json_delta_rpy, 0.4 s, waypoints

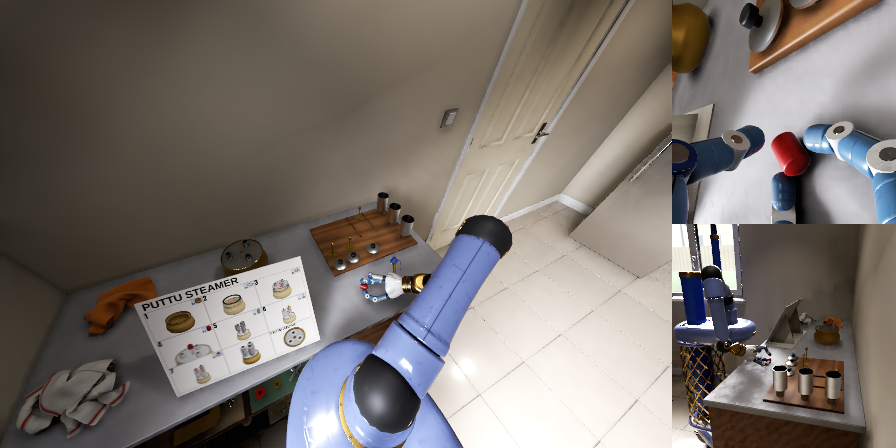R 395 -191 22, 61 63 -48, -34 -33 -88, 32, tips 0 -24 146, 21 12 147, -22 12 147. Base. Camera 15 116 786, 66 -31 -68, -42 -91 0

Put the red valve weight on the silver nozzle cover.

{"arm": {"position": {"x": -0.2, "y": 0.4, "z": -1.8}, "rotation": {"roll": 0.1, "pitch": -0.3, "yaw": 1.0}, "grip": 0.02, "thumb": {"thumb_x": 0.0, "thumb_y": 12.8, "thumb_z": -4.2}, "index": {"index_x": -15.6, "index_y": -8.2, "index_z": -6.5}, "middle": {"middle_x": 15.7, "middle_y": -8.8, "middle_z": -6.4}}, "base": {"forward": 0.0, "left": -0.1, "turn_left": 0.0}}
